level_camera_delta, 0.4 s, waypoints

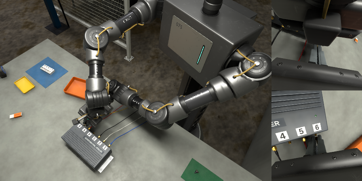R -254 889 435, -39 92 6, -73 -36 58, 8. L -237 888 459, -64 49 -59, -75 -26 60, 2. Base. Camera 1786, 0 81 59, 100 0 0

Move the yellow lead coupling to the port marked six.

R497499497500500500492 L497499497500500500499 B500500500
